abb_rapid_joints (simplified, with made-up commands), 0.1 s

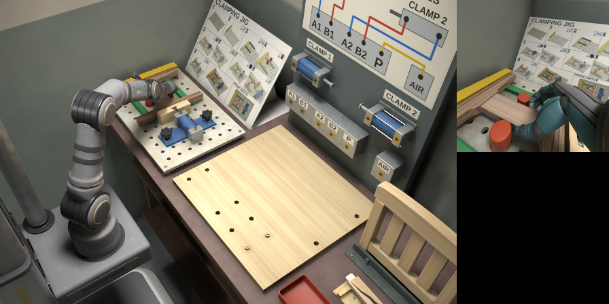R joints -29 19 10 105 -13 6 59, 481 361 83, 0 59 -81, 100 2 2, 48, tips 13 8 105, 18 68 106, 3 68 106. Torso joints 394. Base. Camera -52 -812 1078, 40 58 -71, 82 -57 0
MoveAbsJ [-28.6,19.3,9.6,104.8,-12.7,5.7,59.3], v10, fine, tool0;
g_MoveTo 48.0;
Set_thumb [13.4,7.7,104.7];
Set_index [17.9,68.3,105.7];
Set_middle [3.1,68.2,106.0];
Set_torso [393.7];
Set_base [0.0,0.0,0.0];

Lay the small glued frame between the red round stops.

MoveAbsJ [-17.6,13.8,19.5,106.4,-7.6,10.2,52.3], v500, fine, tool0;
g_MoveTo 53.3;
Set_thumb [12.9,6.2,104.7];
Set_index [17.9,71.3,105.6];
Set_middle [3.1,72.7,106.0];
